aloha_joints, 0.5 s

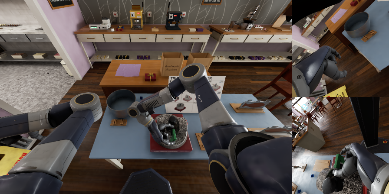R joints 8 90 -126 87 121 -106 -62, 286 -198 170, -6 -91 -41, -92 21 -32, 42, tips 15 8 124, 15 86 125, 6 44 73, -10 40 64, -22 39 58. L joints -8 80 83 110 -47 -116 -109, 402 383 236, 0 0 -100, -94 34 0, 32, tips 15 -15 124, 15 -79 125, 6 -44 74, -10 -40 66, -22 -39 59. Torso joints 626. Base. Camera 112 -16 687, 67 -15 -73, -21 -98 0
[-0.140, 1.399, 1.457, 1.913, -0.827, -2.018, -1.910, 0.33, 0.015, -0.015, 0.124, 0.015, -0.079, 0.125, 0.006, -0.044, 0.074, -0.010, -0.040, 0.066, -0.022, -0.039, 0.059, 0.142, 1.567, -2.203, 1.512, 2.114, -1.847, -1.083, 0.44, 0.015, 0.008, 0.124, 0.015, 0.086, 0.125, 0.006, 0.044, 0.073, -0.010, 0.040, 0.064, -0.022, 0.039, 0.058, 0.626, 0.000, 0.000, 0.000]

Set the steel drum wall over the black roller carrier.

[-0.141, 1.399, 1.456, 1.912, -0.827, -2.018, -1.909, 0.33, 0.015, -0.014, 0.124, 0.015, -0.079, 0.125, 0.006, -0.043, 0.075, -0.010, -0.041, 0.067, -0.021, -0.039, 0.059, 0.145, 1.657, -2.152, 1.558, 2.192, -1.898, -1.057, 0.44, 0.015, 0.008, 0.124, 0.015, 0.086, 0.125, 0.006, 0.043, 0.074, -0.010, 0.040, 0.066, -0.021, 0.039, 0.059, 0.626, 0.000, 0.000, 0.000]
